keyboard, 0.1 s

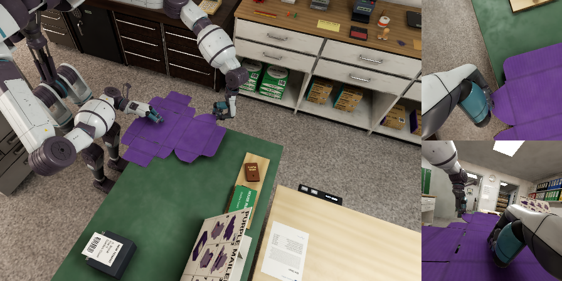R -226 1024 872, 66 75 -1, 60 -54 -58, 0, tips 30 55 100, 26 61 154, 9 54 93. L 38 1027 900, -77 63 0, -63 -76 16, 0, tips 30 -54 100, 26 -60 154, 8 -55 93. Base. Camera 1879, 2 81 59, 100 -3 0

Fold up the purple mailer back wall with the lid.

R> d1 f1 l1 L> a5 r20 w2 q1 j4
